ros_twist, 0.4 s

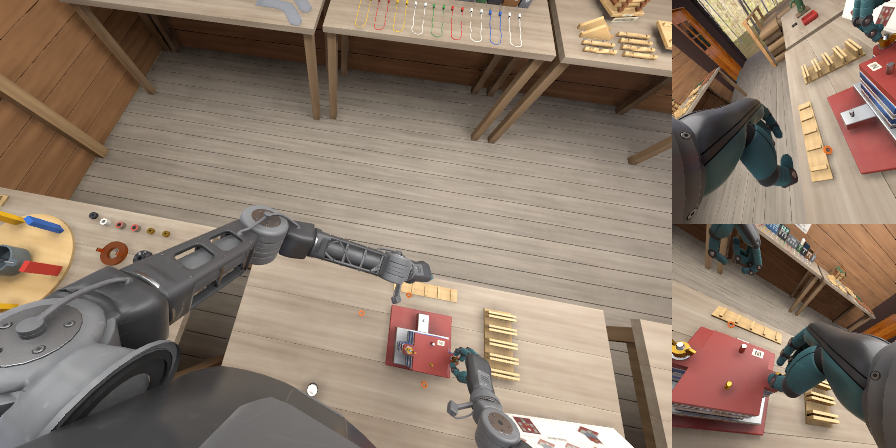R 237 -377 165, 0 1 -100, 100 3 0, 15, tips 26 33 123, 24 66 125, 5 59 122, -10 40 66. L 411 -165 158, 0 0 -100, -51 86 0, 18, tips 17 -24 107, 17 -70 108, 6 -43 74, -10 -40 66. Base. Camera 208 24 997, 30 15 -94, 44 -90 0

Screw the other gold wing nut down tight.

right_twist: {linear: {x: -0.001, y: 0.000, z: 0.006}, angular: {x: 0.00, y: 0.00, z: 0.00}}
right_gripper: {position: 0.024}
right_thumb: {thumb_x: -0.027, thumb_y: -0.012, thumb_z: 0.006}
right_index: {index_x: 0.000, index_y: 0.000, index_z: 0.000}
right_middle: {middle_x: 0.003, middle_y: 0.018, middle_z: 0.010}
right_ring: {ring_x: 0.000, ring_y: 0.000, ring_z: 0.000}
left_twist: {linear: {x: 0.000, y: 0.000, z: 0.000}, angular: {x: 0.00, y: 0.00, z: 0.00}}
left_gripper: {position: 0.018}
left_thumb: {thumb_x: 0.000, thumb_y: 0.000, thumb_z: 0.000}
left_index: {index_x: 0.000, index_y: 0.000, index_z: 0.000}
left_middle: {middle_x: 0.000, middle_y: 0.000, middle_z: 0.000}
left_ring: {ring_x: 0.000, ring_y: 0.000, ring_z: 0.000}
cmd_vel: {linear: {x: 0.000, y: 0.000}, angular: {z: 0.000}}
